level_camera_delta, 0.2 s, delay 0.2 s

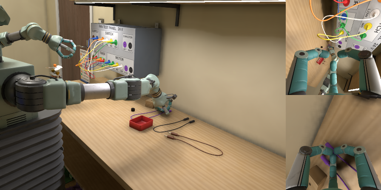R 167 524 1307, 47 80 37, -63 60 -49, 5, tips 0 -10 130, 9 4 133, -10 5 133. L -389 232 1431, 84 49 24, 17 -64 75, 24, tips 0 20 133, 17 -10 133, -18 -10 133. Base. Camera 533, 2 31 95, 100 -5 0

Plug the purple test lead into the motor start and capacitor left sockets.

R496459498500500500495t500505498i491495493m509496493 L500500500500500500499i500500500m500500500 B500500500
